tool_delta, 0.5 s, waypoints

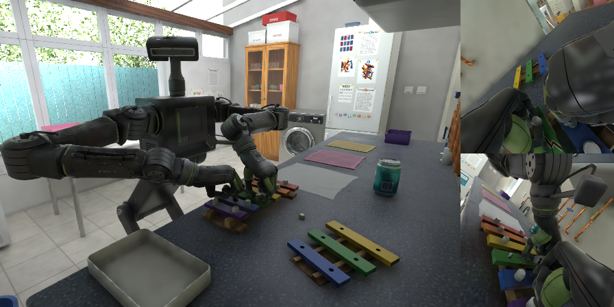R 11 300 610, 48 87 13, 84 -50 24, 0, tips 21 44 80, 17 47 124, 6 44 75, -10 40 66, -22 39 60. L 79 314 626, 4 100 -7, -66 8 75, 7, tips 17 -31 106, 18 -62 108, 7 -44 74, -10 -40 66, -21 -39 60. Base. Camera 352, 0 28 96, 100 0 0

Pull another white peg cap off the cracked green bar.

R500490515503501500500t500500500i503487495m500500500r500500501l500500500 L500499503500500500493t501494498i502510496m500500500r500500499l500500499 B500500500
